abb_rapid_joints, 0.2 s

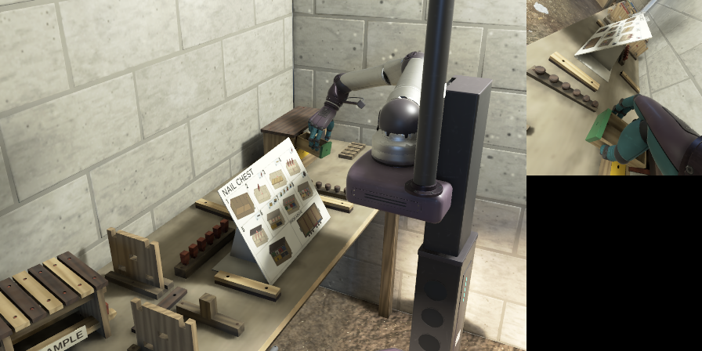R joints 78 81 62 62 -28 75 -120, 476 -353 144, 17 -2 -99, 14 99 1, 54, tips 15 11 124, 24 79 126, 6 79 125, -10 43 56, -22 42 51. Torso joints 823. Base. Camera -397 1360 930, 50 -75 -43, -84 -54 -3
MoveAbsJ [77.7,81.4,61.8,61.6,-28.0,75.4,-119.8], vmax, fine, tool0;
g_MoveTo 53.5;
Set_thumb [15.2,10.5,124.4];
Set_index [23.9,79.2,125.6];
Set_middle [6.1,78.9,125.4];
Set_ring [-10.1,42.7,56.0];
Set_little [-22.0,41.7,50.7];
Set_torso [822.9];
Set_base [0.0,0.0,0.0];

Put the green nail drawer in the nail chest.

MoveAbsJ [76.1,81.6,61.3,60.2,-27.9,76.3,-118.8], vmax, fine, tool0;
g_MoveTo 38.9;
Set_thumb [15.5,22.7,123.4];
Set_index [23.4,74.1,125.2];
Set_middle [5.8,71.7,124.1];
Set_ring [-10.5,42.1,56.6];
Set_little [-21.7,41.7,50.6];
Set_base [0.1,0.2,0.0];
